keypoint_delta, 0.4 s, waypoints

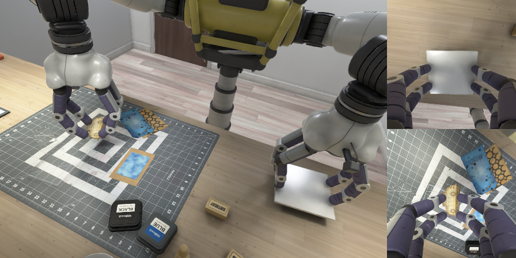R -256 457 510, 0 100 1, 99 0 14, 30, tips 29 -27 234, 29 28 235, -29 26 234, -29 -27 234. L 354 479 364, 1 100 0, -95 1 30, 115, tips 29 69 235, 29 -72 235, -29 -72 234, -29 73 234. Camera 537, 6 66 75, 100 -9 0

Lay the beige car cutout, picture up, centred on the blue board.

R580516440504500511496500485t500500500i500499500m500500500r500500500 L501500500513500495485500503t500473496i500541494m500541494r500458494
